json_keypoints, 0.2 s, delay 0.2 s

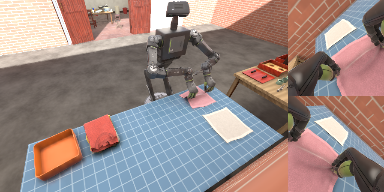R 492 -56 831, 0 0 -100, 100 2 0, 0, tips 16 38 125, 21 52 126, 3 50 125, -13 47 121, -28 49 110. L 490 110 833, -1 1 -100, -100 -2 1, 0, tips 13 -41 124, 21 -50 126, 4 -50 125, -13 -51 121, -28 -53 110. Base. Camera 1078 -784 1607, -67 31 -68, 42 91 0
{"right": {"points": [491.9, -55.4, 951.5, 482.1, -55.8, 831.5, 502.1, -55.4, 831.5], "thumb": [15.5, 38.0, 124.9], "index": [21.2, 52.2, 126.1], "middle": [3.3, 50.2, 124.7], "ring": [-12.6, 46.6, 121.2], "little": [-27.9, 48.7, 109.6]}, "left": {"points": [491.0, 109.6, 952.8, 480.0, 110.2, 832.9, 500.0, 110.6, 832.7], "thumb": [13.5, -41.3, 124.4], "index": [21.4, -50.2, 125.6], "middle": [4.3, -50.2, 125.2], "ring": [-12.8, -50.5, 121.2], "little": [-27.7, -52.7, 109.6]}, "base": [0.0, 0.0, 0.000]}

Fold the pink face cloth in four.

{"right": {"points": [490.9, -55.7, 945.6, 481.2, -56.0, 825.5, 501.2, -55.7, 825.6], "thumb": [19.1, 71.6, 108.4], "index": [19.2, 32.6, 117.0], "middle": [4.9, 42.1, 120.9], "ring": [-12.6, 46.5, 121.2], "little": [-27.8, 48.7, 109.6]}, "left": {"points": [491.0, 109.6, 952.8, 463.9, 110.0, 833.0, 516.0, 111.0, 832.5], "thumb": [15.0, -21.4, 124.0], "index": [21.2, -71.1, 126.5], "middle": [4.2, -67.7, 125.1], "ring": [-11.9, -68.5, 121.5], "little": [-28.0, -69.9, 109.7]}}
